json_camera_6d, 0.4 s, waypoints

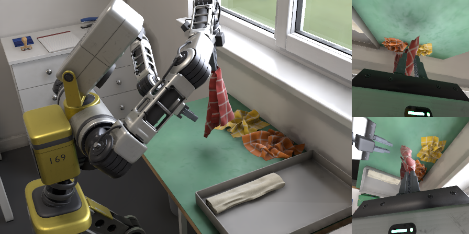R 124 -168 1363, 18 81 56, 35 -58 73, 3. L 55 -4 1417, 67 44 60, -43 -44 79, 20. Base. Camera 875, -5 -86 -50
{"right": {"position": [0.124, -0.168, 1.363], "rotation": [-0.919, -0.067, 0.389, 0.353, -0.580, 0.734], "gripper": 0.003}, "left": {"position": [0.055, -0.004, 1.417], "rotation": [-0.609, 0.786, 0.103, -0.430, -0.436, 0.791], "gripper": 0.020}, "base": [0.000, 0.000, 0.000]}

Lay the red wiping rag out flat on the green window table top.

{"right": {"position": [0.128, -0.166, 1.362], "rotation": [-0.885, -0.115, 0.450, 0.431, -0.567, 0.702], "gripper": 0.006}, "left": {"position": [0.069, 0.002, 1.405], "rotation": [-0.543, 0.825, 0.160, -0.429, -0.435, 0.792], "gripper": 0.020}, "base": [0.000, 0.000, 0.000]}
